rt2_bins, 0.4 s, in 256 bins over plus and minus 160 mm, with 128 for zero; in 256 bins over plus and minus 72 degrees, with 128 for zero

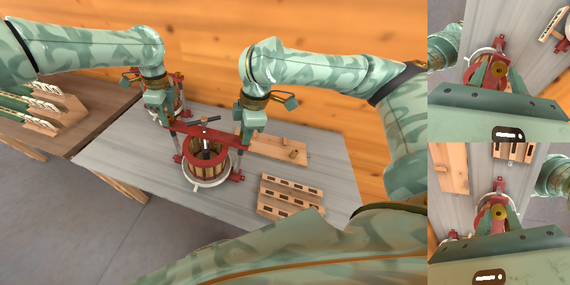R 375 -208 1060, 0 0 -100, -95 31 0, 31. L 540 3 1057, 0 0 -100, 89 -45 0, 48. Base. Camera 130 -25 1390, 59 -20 -78, -32 -95 0

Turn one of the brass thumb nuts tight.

0 128 128 123 128 128 128 206 128 128 127 128 128 128 201 128 128 128
